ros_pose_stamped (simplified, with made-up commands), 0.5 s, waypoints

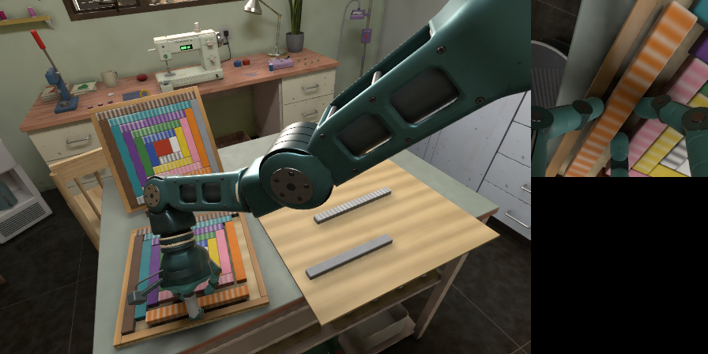R 432 259 34, 0 0 -100, 90 -43 0, 34, tips 0 -26 152, 22 13 152, -22 13 151. Base. Camera 73 330 583, 64 -48 -60, -64 -76 -7
pose: {position: {x: 0.4317, y: 0.2590, z: 0.0341}, orientation: {x: 0.846, y: 0.534, z: 0.001, w: 0.002}}
gripper: {position: 0.0345}
thumb: {thumb_x: 0.0000, thumb_y: -0.0262, thumb_z: 0.1521}
index: {index_x: 0.0217, index_y: 0.0125, index_z: 0.1518}
middle: {middle_x: -0.0219, middle_y: 0.0127, middle_z: 0.1515}
base: {forward: 0.0000, left: 0.0000, turn_left: 0.000}

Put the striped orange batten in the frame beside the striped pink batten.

pose: {position: {x: 0.4420, y: 0.2543, z: 0.0431}, orientation: {x: 0.838, y: 0.531, z: 0.068, w: 0.104}}
gripper: {position: 0.0372}
thumb: {thumb_x: 0.0000, thumb_y: -0.0282, thumb_z: 0.1521}
index: {index_x: 0.0230, index_y: 0.0137, index_z: 0.1519}
middle: {middle_x: -0.0231, middle_y: 0.0137, middle_z: 0.1515}
